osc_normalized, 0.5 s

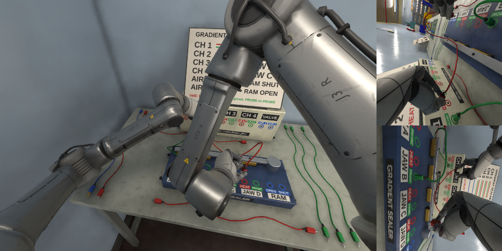R 428 -180 130, 17 -82 -55, 98 20 -1, 0, tips 17 40 133, 17 63 135, 7 49 67, -11 46 60. L 671 -51 152, 63 -9 -77, 15 99 1, 0, tips 17 -41 133, 17 -64 135, 7 -49 68, -11 -47 60. Base. Head 0 41. Camera 140 1 584, 75 0 -66, 0 -100 0

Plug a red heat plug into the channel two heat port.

[0.021, -0.115, -0.234, -0.061, -0.019, -0.038, 1.00, 0.000, -0.010, 0.006, 0.001, 0.002, 0.001, 0.000, 0.000, 0.000, 0.000, 0.000, 0.000, 0.094, -0.103, -0.268, -0.013, -0.009, -0.028, 1.00, 0.000, 0.000, 0.000, 0.000, 0.000, 0.000, 0.000, 0.000, 0.000, 0.000, 0.000, 0.000, 0.000, 0.000, 0.000, 0.000, 0.000]
